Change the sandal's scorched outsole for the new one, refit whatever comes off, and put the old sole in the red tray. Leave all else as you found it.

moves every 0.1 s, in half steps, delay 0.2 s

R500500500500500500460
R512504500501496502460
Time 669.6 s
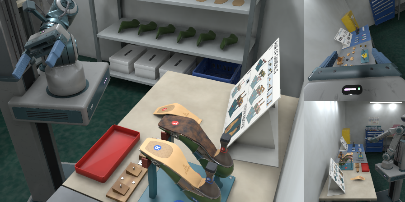C535 R424597426483529406414542528110e404540553

R531510498503488505460
R554518497508480509475
R571526496510474513500
R581528497511468515500
R584530498512468516500
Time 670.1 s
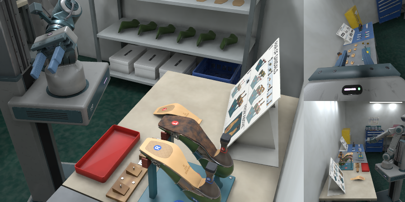C535 R434601426494532406408535518047e404539550

R584530498512468516500
R584530498512468514500
R584530498512466514500
R582530499511466515500
R582530499511468515500
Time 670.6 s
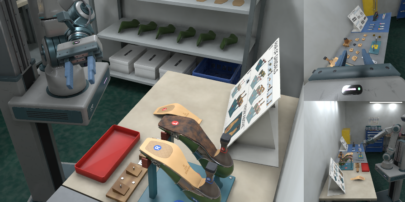C535 R456609425516543411402521492047e407537539

R582528499511468515500
R582530502512468514500
R582530502512468514500
R582528502511468515500
R581528500511468515500
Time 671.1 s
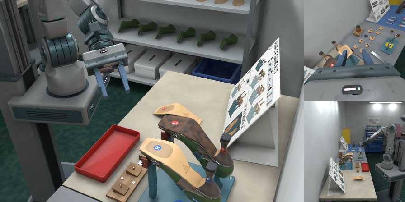C535 R479617425534555424407510466047e413536526

R574528501511470515500
R564524500510474513500
R558520501509474511500
R561522502509474511500
R567524501510472513500
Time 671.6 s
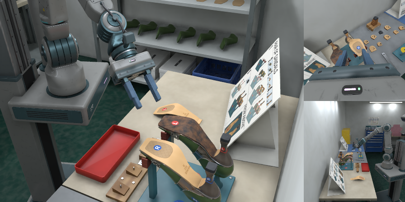C535 R498624426544566440418503443047e421537513

R573528502511470515500e499522406
R575530503511468515500
R577530502511468515500
R578530504512468514500
R574528504510470513500
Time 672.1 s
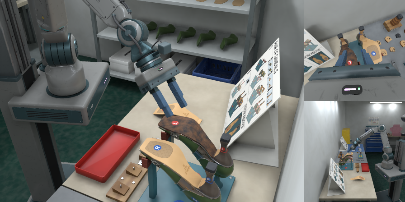C535 R517631426548577459436499423047e422544489

R564524503509472511500
R549518505508480509500
R528512500506488506500
R514506501e503518477
R505502501500498500500e499508489
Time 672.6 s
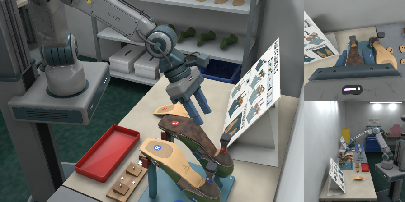C535 R532637427547585476454500411047e427556470

R500500500
hold
hold
R502504499
R512520493
